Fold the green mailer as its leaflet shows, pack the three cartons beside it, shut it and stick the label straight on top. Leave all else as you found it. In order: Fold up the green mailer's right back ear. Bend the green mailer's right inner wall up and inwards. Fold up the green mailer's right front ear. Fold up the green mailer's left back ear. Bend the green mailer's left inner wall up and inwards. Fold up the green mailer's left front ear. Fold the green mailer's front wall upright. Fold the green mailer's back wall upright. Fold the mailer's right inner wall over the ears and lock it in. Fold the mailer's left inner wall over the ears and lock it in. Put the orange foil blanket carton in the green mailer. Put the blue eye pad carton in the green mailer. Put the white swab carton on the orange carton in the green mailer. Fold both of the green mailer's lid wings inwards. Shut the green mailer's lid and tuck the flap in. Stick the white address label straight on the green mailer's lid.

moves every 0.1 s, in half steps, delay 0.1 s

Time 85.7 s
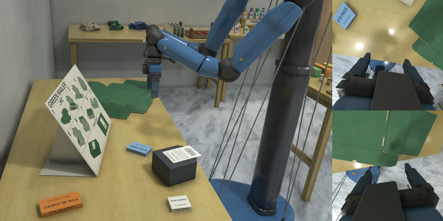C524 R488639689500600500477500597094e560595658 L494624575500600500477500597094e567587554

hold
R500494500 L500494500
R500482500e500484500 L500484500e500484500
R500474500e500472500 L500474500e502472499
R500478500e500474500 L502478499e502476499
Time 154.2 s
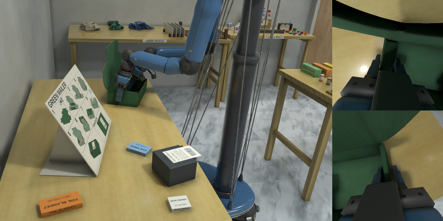C524 R457659687451587507513499599030e564597696 L451658631480598495513507599036e533596596

R509444498501500494500 L501520486493500504490
R506420498 L500512487495502507490
R503412500499500498500 L501510489498502510490
R500442500 L501506492500502513490
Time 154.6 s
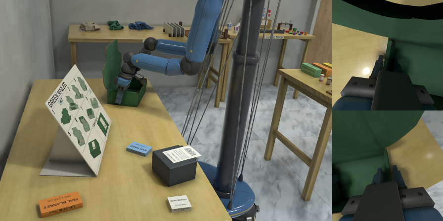C524 R459642686453588507513500599030e564597697 L450661628475596493513511599020e535596595

R500480500 L501504492500502516500
L501502494498502520500
L502502496499502524500
L500502497499502524497
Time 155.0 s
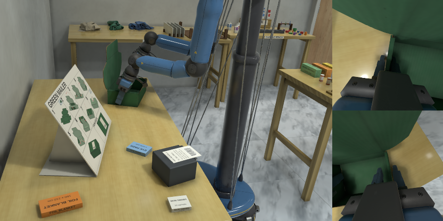C524 R459640686454588506513500599030e564597697 L450661628461592495513511599018e542597592

L500502497501502523500
L500508497497502521500
L500516497494502518500
L503522497
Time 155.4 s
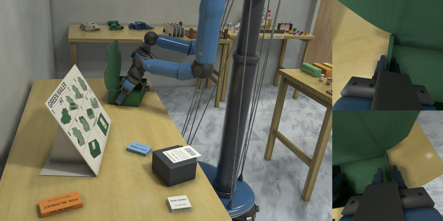C524 R459640686454588506513500599030e564597697 L450660627449586496513512598018e547597589

L506530495
L505536493
L505540493
hold
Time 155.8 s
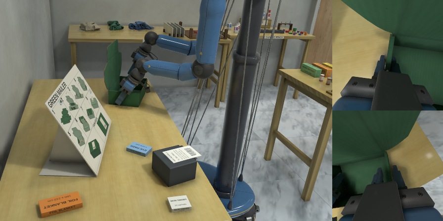C524 R459640686453588506513500599030e564597697 L450661627449586496512512599018e546597589

hold
hold
hold
L505534493
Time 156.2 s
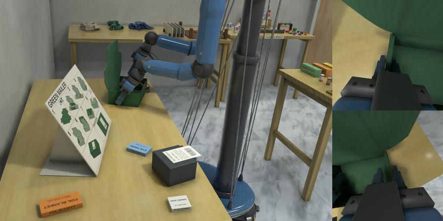C524 R459640686453588506513500599030e564597697 L450661627450586496512512599018e546597589

R493502504
hold
hold
hold
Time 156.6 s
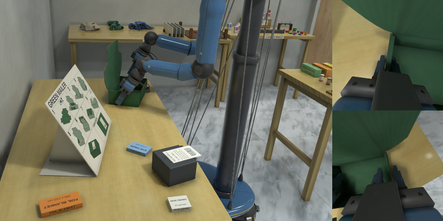C524 R459640687453588506513500599030e564597696 L450661627450586496512512599018e546597589

R513488523 L499518496495502507512
R532474546 L497504500497502505500
R548466562 L503494503505500503500
R553464568 L511482507516498500500
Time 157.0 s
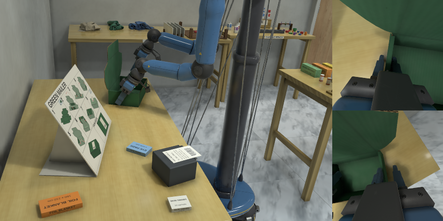C524 R465635695454588506513500599030e571597697 L450661628451587498512510599030e547597589

R547470557 L511462504516498497500
R533478540 L506438501512498495500
R517488520 L500418500
L496408493502500499500
